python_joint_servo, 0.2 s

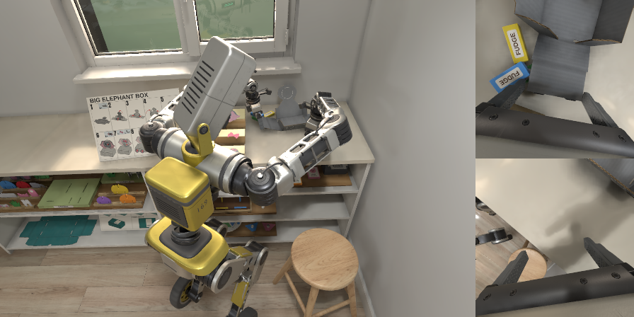R joints 104 23 -119 61 -60 72 -60, 573 -158 88, 0 14 -99, 100 0 0, 109. L joints 90 18 -102 47 -77 69 -19, 630 146 45, 14 -16 -98, -72 -69 0, 110. Torso joints 283. Base. Camera -441 -516 923, 59 45 -67, 57 -82 -5
right.servo_j([1.813, 0.398, -2.079, 1.069, -1.044, 1.260, -1.039])
right.gripper.move(0.109)
left.servo_j([1.569, 0.315, -1.788, 0.819, -1.348, 1.208, -0.332])
left.gripper.move(0.110)
torso.move(0.283)
base.move(0.000, 0.000, 0.000)

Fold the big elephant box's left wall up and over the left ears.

left.servo_j([1.570, 0.324, -1.790, 0.836, -1.353, 1.197, -0.323])
left.gripper.move(0.105)
